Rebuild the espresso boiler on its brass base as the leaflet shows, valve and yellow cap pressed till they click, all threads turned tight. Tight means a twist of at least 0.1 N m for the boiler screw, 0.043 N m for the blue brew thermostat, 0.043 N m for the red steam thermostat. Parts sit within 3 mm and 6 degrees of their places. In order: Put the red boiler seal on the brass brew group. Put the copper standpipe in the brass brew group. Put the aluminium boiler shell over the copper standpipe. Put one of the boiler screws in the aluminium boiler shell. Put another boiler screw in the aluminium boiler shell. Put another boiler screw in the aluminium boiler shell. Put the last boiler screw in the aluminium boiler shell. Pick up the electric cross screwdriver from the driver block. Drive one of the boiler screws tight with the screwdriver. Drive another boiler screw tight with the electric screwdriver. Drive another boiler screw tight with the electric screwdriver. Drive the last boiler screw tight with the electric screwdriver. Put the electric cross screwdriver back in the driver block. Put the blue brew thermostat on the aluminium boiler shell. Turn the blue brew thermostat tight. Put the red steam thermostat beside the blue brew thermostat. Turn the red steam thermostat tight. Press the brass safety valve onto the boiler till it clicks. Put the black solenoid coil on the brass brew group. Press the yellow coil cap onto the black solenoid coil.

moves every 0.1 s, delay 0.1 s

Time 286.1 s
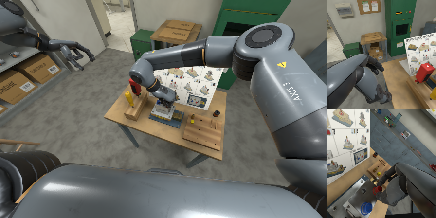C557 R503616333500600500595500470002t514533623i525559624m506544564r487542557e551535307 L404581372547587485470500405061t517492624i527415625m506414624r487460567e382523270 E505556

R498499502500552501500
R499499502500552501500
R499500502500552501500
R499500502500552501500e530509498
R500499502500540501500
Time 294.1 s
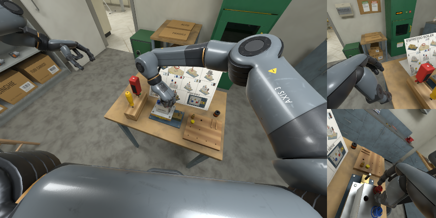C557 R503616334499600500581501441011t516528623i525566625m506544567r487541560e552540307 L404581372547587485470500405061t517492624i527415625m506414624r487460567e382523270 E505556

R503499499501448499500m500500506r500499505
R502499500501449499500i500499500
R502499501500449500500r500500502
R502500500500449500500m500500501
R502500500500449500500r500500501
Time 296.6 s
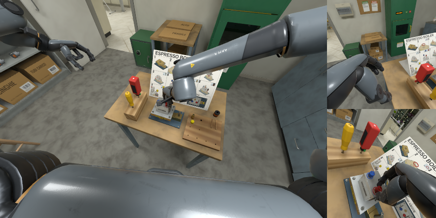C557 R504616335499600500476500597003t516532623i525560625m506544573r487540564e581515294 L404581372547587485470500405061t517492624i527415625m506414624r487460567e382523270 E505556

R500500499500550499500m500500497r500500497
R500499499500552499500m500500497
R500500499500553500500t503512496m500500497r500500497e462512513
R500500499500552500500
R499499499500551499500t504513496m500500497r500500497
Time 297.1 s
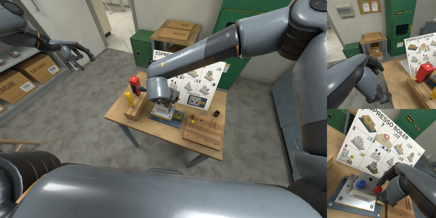C557 R505616334499600500565501576003t515532623i525559625m506544568r487540560e564519302 L404581372547587485470500405061t517492624i527415625m506414624r487460567e382523270 E505556

R498500499500551499500
R498500500500552500500m500500497r500501498
R498500500500552500500
R498500500500552500500
R498500501500551501500m500501499r500501499
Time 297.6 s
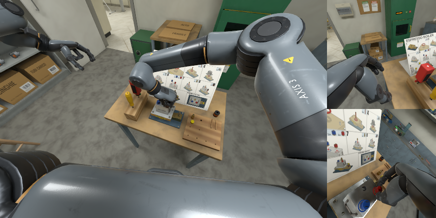C557 R504617333500600500599500489003t515532623i525559625m506544564r487541557e552531306 L404581372547587485470500405061t517492624i527415625m506414624r487460567e382523270 E505556

R498500501500551501500
R498500501500552501500
R498500502500552501500
R498500502500552501500
R499500502500551501500e526510500
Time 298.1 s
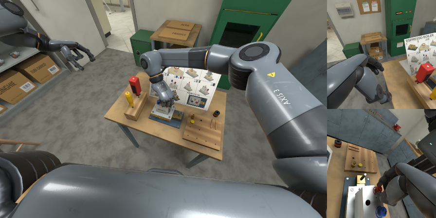C557 R503616334500600500546500411003t515533623i525560625m506545564r487542557e554544308 L404581372547587485470500405061t517492624i527415625m506414624r487460567e382523270 E505556

R499500502500547501500
R499500501500530500500
R500500501500511501500
hold
hold
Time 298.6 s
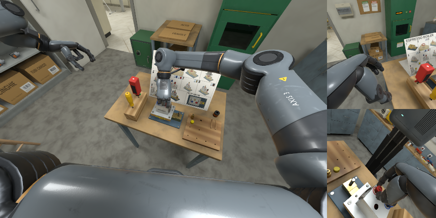C557 R502617334499600500491500400003t515533623i525560625m506545564r487542557e564548307 L403582372547587485470500405061t517492624i527415625m506414624r487460567e382523270 E505556

R500500500500499500500t503509498i499491497r500501500
Rt501503499i500497499
R500500500500499500500t500499500i500501500r500499500
R500500500500498500500t500499500i500501500r500499500
Rt500498500i500502500
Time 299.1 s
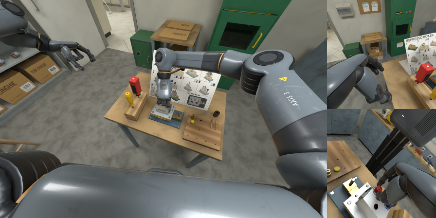C557 R502617334499600500493500400005t515532623i525561625m506545564r487542557e564548307 L404582372547587485470500405061t517492624i527415625m506414624r487460567e382523270 E505556

R500500500500495500500t500498500i500502500
R500500499501478500500t500496500i500504500
R500500499501459500500t500497500m500500501r500500501
R501500499500450500500t501498500i500502500m500499505r500499505
R501499498500448499500m500500506r500500506
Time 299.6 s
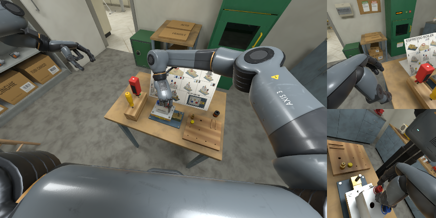C557 R502617334499600500535501406011t515528623i525566625m506545564r487542557e558546307 L404582372547587485470500405061t517492624i527415625m506414624r487460567e382523270 E505556

R502499498500448499500m500500506r500500506
R503499499500448499500t501499500m500500506r500499505
R503500499500448499500m500499505r500499504
R502500500501449500500
R502499500500449500500e506473495
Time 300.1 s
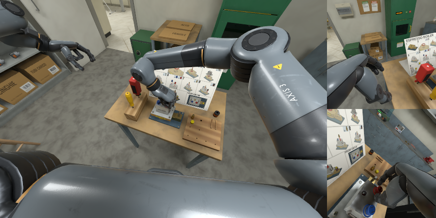C557 R504617334499600500597501477011t517527623i525566625m506544574r487540566e551537307 L404582372547587485470500405061t517492624i527415625m506414624r487460567e382523270 E505556

R502499500500449500500m500500501
R502499500500449500500
R502499501500450500500
R502500501500449500500
R501500501500450500500
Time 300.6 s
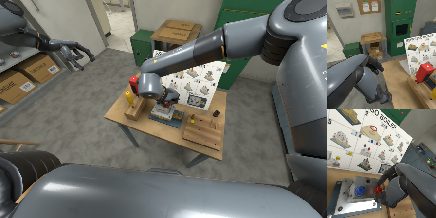C557 R504617334499600500573501568011t517527623i525566625m506544575r487540566e559523304 L404581372548587485470500405061t517492624i527415625m506414624r487460567e382523270 E505556

R501500501500449500500
R500500501500449500500e536488486
R500499501500449501500
R500499501500454501500
R501500501500472501500
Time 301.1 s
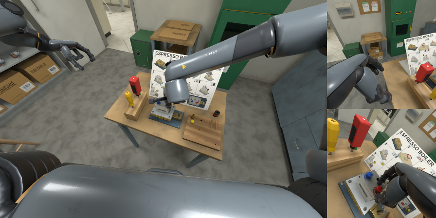C557 R504616335500600500485500599011t517527623i525566625m506544575r487540566e577516297 L404581372548587485470500405061t517492624i527415625m506414624r487460567e382523270 E505556

R501500501500490501500
hold
R499500501
Rt500502501i500496500
Rt500504501i499494500
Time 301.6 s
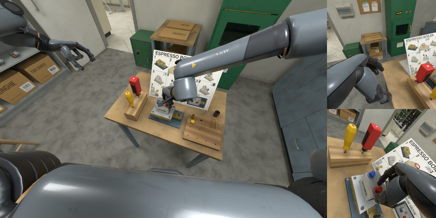C557 R504616335500600500469500595011t517527623i525566625m506544575r487540566e583515294 L404581372547587485470500405061t517492624i527415625m506414624r487460567e382523270 E505556

R501500500500501500500t500504500
Rt500506500i500495500
R500500500500501500500t500504499i499496499
Rt501508498i499491497m500500497r500500498
R500500500500504500500t502512496i499487495r500500497e495498501
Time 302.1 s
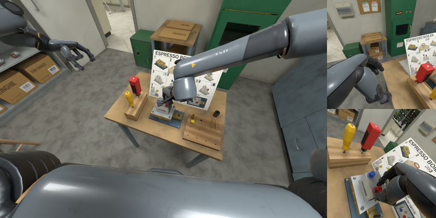C557 R504616335500600500470500595005t516531624i525560626m506544575r487540566e582515294 L404581372547587485470500405061t517492624i527415625m506414624r487460567e382523270 E505556

R501500499500522500500i499488495m500500497e483500507
R501500499500542500500t502512496m500500497r500500497
R501500499500550500500i499488495m500500497r500500497
R500499498500551499500i499489496m500500497e462509514
R500499498500551499500m500500497r500500497
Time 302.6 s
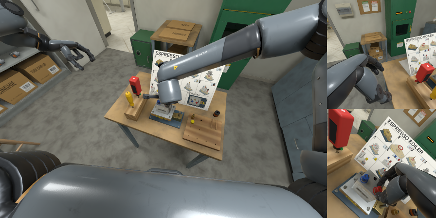C557 R505617335499600500531501595003t515532623i525559624m506544570r487540561e573517299 L404581372547587485470500405061t517492624i527415625m506414624r487460567e382523270 E505556

R500499499500551500500
R500499499500552500500m500500497r500501497
R499499499500552499500
R499499499500551499500m500500497r500501498
R499499499500551500500
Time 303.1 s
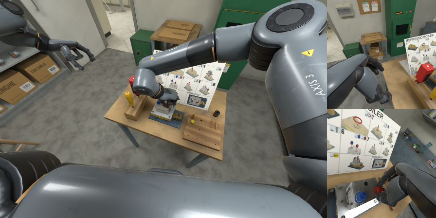C557 R504617334500600500596500526003t515532623i525559625m506544566r487541558e555527305 L404581372547587485470500405061t517492624i527415625m506414624r487460567e382523270 E505556

R498500500500551501500
R498500500500551501500t504512497m500501499r500501499
R498499500500551500500e500519502
R498500501500551500500
R498500501501551500500
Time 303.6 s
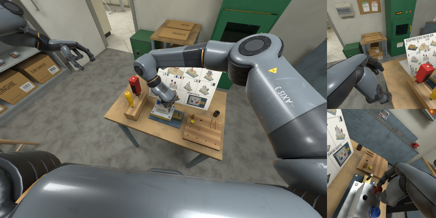C557 R503617333500600500576500435003t515533623i525559625m506545563r486542556e551540307 L404581372547587485470500405061t517492624i527415625m506414624r487460567e382523270 E505556

R499500501501551500500
R499500501500551501500
R499500501500547501500
R499500501500529500500
R499500500500510500500
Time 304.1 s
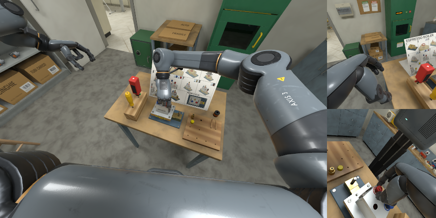C557 R502617334500600500495500400003t516533623i525560625m506545563r486542556e563548307 L403581372547587485470500405061t517492624i527415625m506414624r487460567e381523270 E505556

R499500500
hold
Rt503508498i499491497
R500500500500499501500t501503499i500497499
Rt500499500i500501500
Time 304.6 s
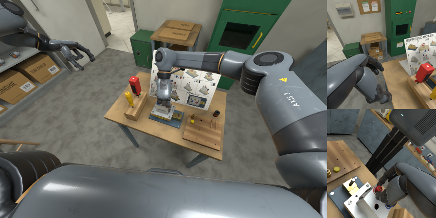C557 R502617334500600500491500400003t516532623i525560625m506545563r486542556e564549307 L404581372547587485470500405061t517492624i527415625m506414624r487460567e382523270 E505556

R499500500500498500500t500499500i500501500
Rt500498500i500502500
Rt500498500i500502500
R501500499500495500500t500496500i501503500
R501500499500476500500t500497500
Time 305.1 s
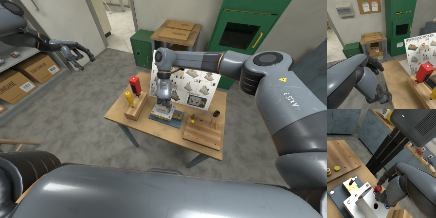C557 R502617334499600500494500400008t516530623i525563625m506545563r486542556e564549307 L404581372547587485470500405061t517492624i527415625m506414624r487460567e382523270 E505556

R501500499500457500500m500499505r500499504
R500499498501448499500i500501500m500500506r500499505
R501499498501446499500t501500500m500500506r500500506
R502499499500446499500m500500506r500499506
R503499500500446499500m500500505r500499505e490474497
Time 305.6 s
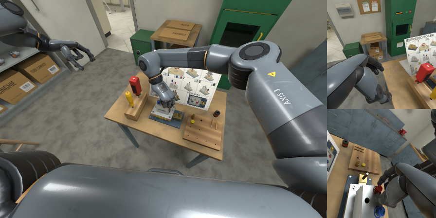C557 R503617334499600500571501429011t516527623i525565625m506544570r487542562e554543308 L404581372548587485470500405061t517492624i527415625m506414624r487460567e382523270 E505556

R504499499500446499500m500500504r500499504
R503499500500447500500m500500502
R502499500500447500500
R502499500500447499500
R502500501500447500500
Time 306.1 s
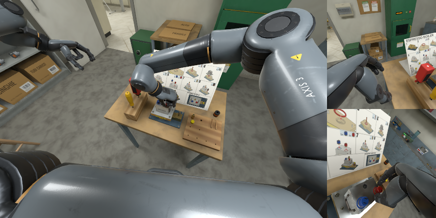C557 R504616334499600500597501524011t517527623i525566625m506544574r487541567e553530306 L404581372548587485470500405061t517492624i527415625m506414624r487460567e382523270 E505556

R502500501500447500500
R502499501500447500500
R501499501500447500500
R500500501500447501500e537485486
R500500501500451501500
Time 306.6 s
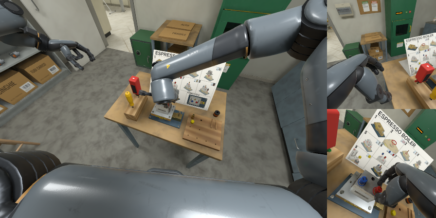C557 R505617335500600500530500595011t517527623i525566625m506544574r487541567e568519301 L404581372548587485470500405061t517492624i527415625m506414624r487460567e382523270 E505556

R501500501500469501500
R501500501
hold
R499500500500501500500
Rt500502500i500497500
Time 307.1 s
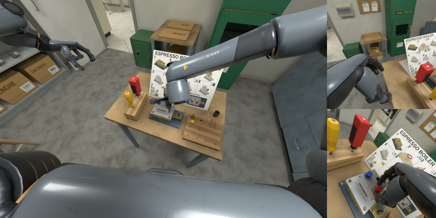C557 R505617335499600500493500600011t517527623i525566625m506544574r487541567e578516297 L404581372547587485470500405061t517492624i527415625m506414624r487460567e382523270 E505556

Rt500504500i499494500
hold
R500500501500501500500t500504500i500495499
R500500500t500503500i500499499
R500500500500501500500t500502500i499495499
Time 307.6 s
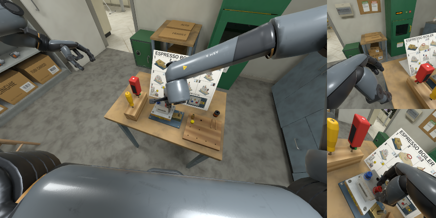C557 R504617335499600500494500600005t517530624i525561625m506544574r487541567e577516297 L404581372547587485470500405061t517492624i527415625m506414624r487460567e382523270 E505556

R500500500500505500500t501507498i499491497m500500498r500500498
R501500499500523500500t502511496i499486495m500500497r500500497
R501500499500543500500t502512496i499487495
R500500499500552500500t502512496i499487495m500500497r500500497e461511514
R499499498500553499500i499488496m500500497r500500497
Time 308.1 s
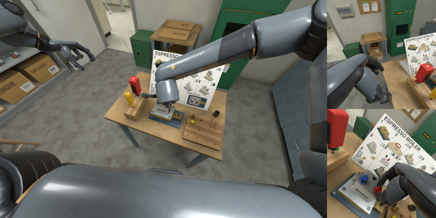C557 R505617335499600500538501593003t516531623i525558624m506544572r487541564e571518300 L404581372547587485470500405061t517492624i527415625m506414624r487460567e382523270 E505556

R499499498500554499500m500500497
R499499499500554500500m500500497r500500497
R499499499500554500500
R498499499500554500500t504513497m500500497r500501497
R498499500500554500500
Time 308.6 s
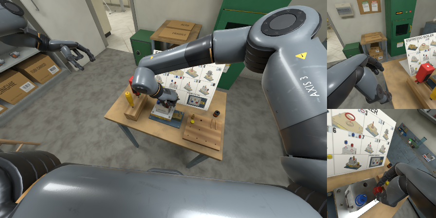C557 R504617334499600500599501516003t514532623i524558625m506544567r487541560e555529305 L404581372547587485470500405061t517492624i527415625m506414624r487460567e382523270 E505556

R498499500500553500500m500500497r500501498
R501500499500486500500
Rt508511497i499488495m500501498r500501499
hold
hold
